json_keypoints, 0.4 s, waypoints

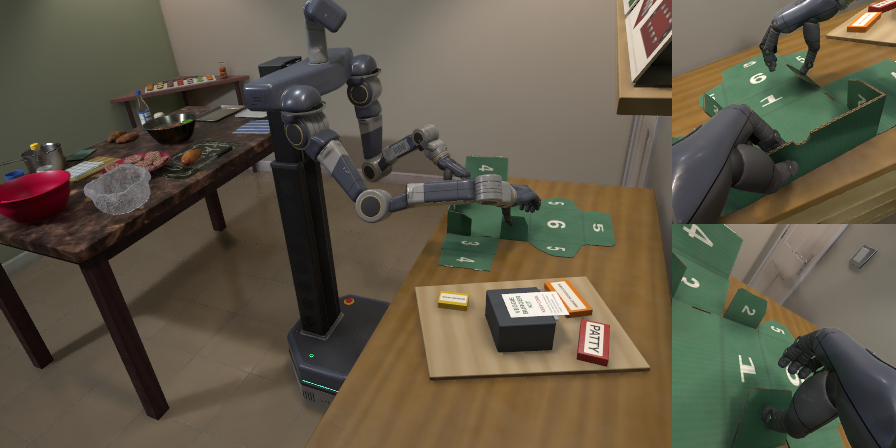R 649 -49 59, 13 33 -94, 37 86 35, 51, tips 17 14 124, 21 79 125, 4 79 125, -12 80 122, -27 82 109. L 453 24 50, 8 -39 -92, -99 3 -10, 0, tips 17 -40 124, 22 -51 126, 4 -50 123, -12 -48 121, -27 -47 108. Base. Camera 781 -1333 752, -44 76 -48, 89 44 -11
{"right": {"points": [632.5, -88.3, 171.4, 635.6, -79.5, 46.6, 661.5, -18.8, 71.5], "thumb": [16.7, 13.6, 123.9], "index": [21.1, 79.2, 125.1], "middle": [3.7, 79.1, 125.4], "ring": [-12.2, 79.6, 121.8], "little": [-27.4, 82.0, 109.2]}, "left": {"points": [443.5, 70.6, 160.3, 442.6, 24.1, 49.2, 462.5, 23.5, 51.1], "thumb": [17.2, -39.6, 124.0], "index": [21.7, -51.3, 126.0], "middle": [4.2, -50.0, 123.2], "ring": [-12.4, -48.0, 120.6], "little": [-27.3, -47.5, 108.4]}, "base": [0.0, 0.0, 0.000]}

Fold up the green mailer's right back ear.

{"right": {"points": [632.8, -71.1, 150.7, 637.1, -58.9, 26.7, 662.0, -0.8, 51.9], "thumb": [15.9, 16.3, 124.4], "index": [21.0, 79.3, 125.0], "middle": [4.1, 79.2, 125.0], "ring": [-12.1, 79.5, 121.9], "little": [-27.2, 81.8, 109.2]}, "left": {"points": [446.4, 68.6, 147.6, 443.7, 23.6, 36.0, 463.7, 23.0, 37.6], "thumb": [21.4, -79.6, 100.0], "index": [17.8, -24.4, 112.0], "middle": [4.8, -41.8, 118.5], "ring": [-11.7, -44.6, 118.9], "little": [-27.2, -47.2, 108.4]}, "base": [0.1, 0.0, 0.000]}
